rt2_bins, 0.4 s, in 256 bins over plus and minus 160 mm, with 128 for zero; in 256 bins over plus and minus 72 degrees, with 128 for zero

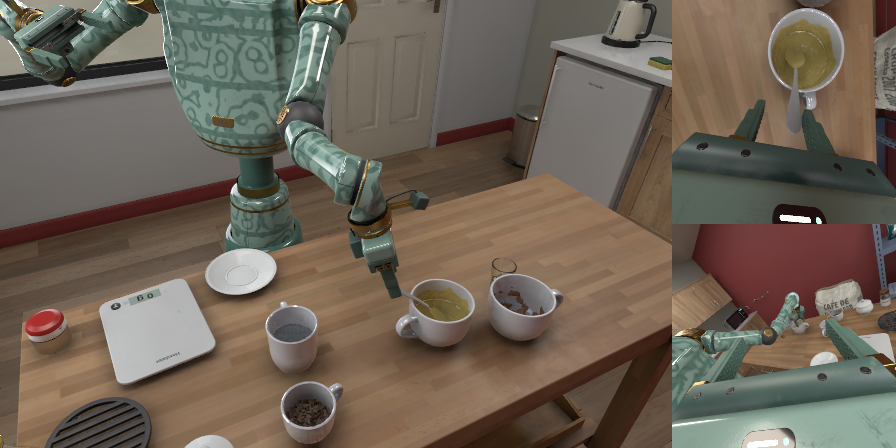R 389 -117 451, 19 98 -7, 92 -21 -34, 110. L 477 511 125, -13 29 -95, 93 36 -2, 51. Camera 1127 630 697, -78 -27 -57, -33 95 0

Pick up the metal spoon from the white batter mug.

0 128 128 128 128 128 128 0 131 128 129 138 131 116 117
